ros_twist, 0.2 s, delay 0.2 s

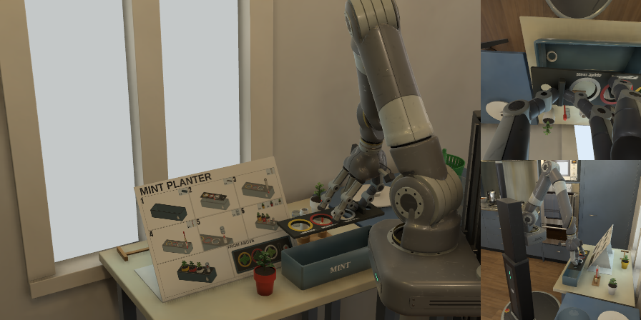R 136 -446 164, 10 -18 -98, 87 50 0, 5, tips 0 -15 175, 30 95 176, 0 13 177, -30 100 175. Base. Camera 407 1479 1060, 2 -93 -37, -100 -2 -1

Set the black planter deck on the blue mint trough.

twist: {linear: {x: 0.003, y: 0.001, z: -0.022}, angular: {x: 0.00, y: 0.00, z: 0.00}}
gripper: {position: 0.000}
thumb: {thumb_x: 0.000, thumb_y: 0.000, thumb_z: 0.000}
index: {index_x: 0.000, index_y: 0.000, index_z: 0.000}
middle: {middle_x: 0.000, middle_y: 0.000, middle_z: 0.000}
ring: {ring_x: 0.000, ring_y: 0.000, ring_z: 0.000}
cmd_vel: {linear: {x: 0.000, y: 0.000}, angular: {z: 0.00}}
